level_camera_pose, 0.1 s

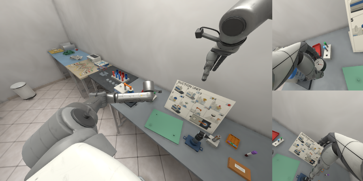R 323 211 377, 0 100 0, 65 0 76, 104, tips 9 -10 133, 25 112 135, 7 113 135, -11 113 131. L 114 586 593, 0 100 -1, -12 0 -99, 42, tips 13 -18 134, 25 -76 135, 7 -76 135, -11 -45 61. Base. Camera 740, 0 65 76, 100 0 0
R581553344500600500565500576104t500500500i500500500m500500500r500500500 L529647398500600499488500401042t500500500i500500500m500500500r500500500 B500500500

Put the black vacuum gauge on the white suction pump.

L520640407499600500501500400027t501476495i499513497m499511496r500499499
